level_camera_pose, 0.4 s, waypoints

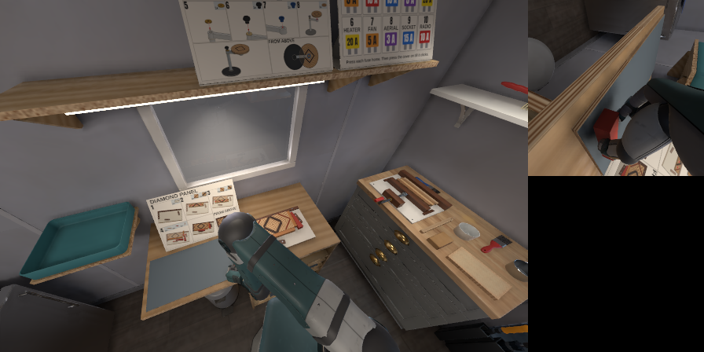R -132 913 304, -5 62 78, -98 14 -17, 11, tips 15 29 124, 16 65 125, 7 44 67. Base. Camera 942, 0 70 71, 100 0 0
R467728326495562578402514483011t500500500i500500500m500500500 B500500500

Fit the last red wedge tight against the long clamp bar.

R468719327499563577406526477000t501512497i501488497m500501496
